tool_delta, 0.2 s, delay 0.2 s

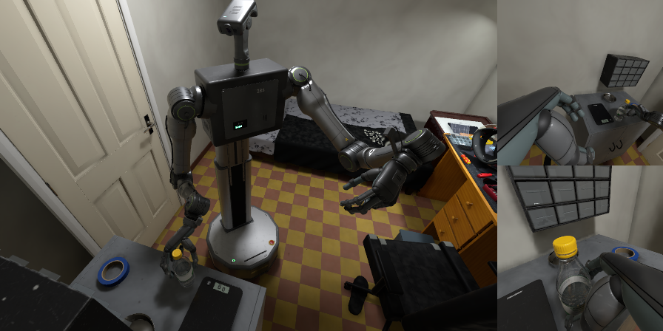R -254 859 391, 23 77 -60, -93 0 -36, 70, tips 18 12 148, 28 100 149, 8 100 149, -12 48 79, -26 46 71. L 303 525 464, -63 74 23, 33 0 94, 61, tips 18 -16 148, 28 -95 149, 7 -95 149, -12 -48 79, -25 -46 71. Camera 946, 0 65 76, 100 0 0

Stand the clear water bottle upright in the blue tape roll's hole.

R501499501500500500487t500504500i500492500m500492500r500500500l500500500 L500500500500500500501t501500500i500501500m500499500r500500500l500500500
